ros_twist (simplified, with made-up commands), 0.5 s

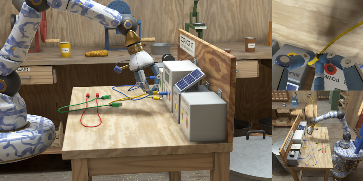R 587 -122 88, 31 -19 -93, 39 92 -6, 7, tips 0 -15 146, 7 7 143, -5 8 143. Base. Camera 304 -1695 474, 14 96 -23, 99 -15 -1

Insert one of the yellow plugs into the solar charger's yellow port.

twist: {linear: {x: 0.018, y: -0.133, z: -0.044}, angular: {x: -0.05, y: -0.07, z: 0.78}}
gripper: {position: 0.004}
thumb: {thumb_x: 0.000, thumb_y: 0.000, thumb_z: 0.000}
index: {index_x: 0.000, index_y: 0.000, index_z: 0.000}
middle: {middle_x: 0.000, middle_y: 0.000, middle_z: 0.000}
cmd_vel: {linear: {x: 0.000, y: 0.000}, angular: {z: 0.000}}
